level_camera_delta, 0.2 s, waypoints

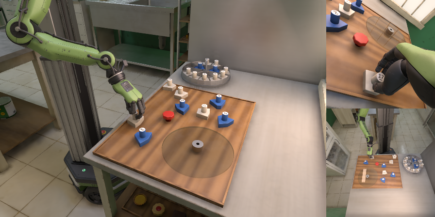R -114 513 735, 0 100 1, 79 0 -62, 25, tips 15 27 124, 24 67 126, 6 67 125, -10 40 66. Base. Camera 568, 0 56 83, 100 1 0

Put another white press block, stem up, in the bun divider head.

R500500500500500500492t500504500i500494500m500496500r500501500
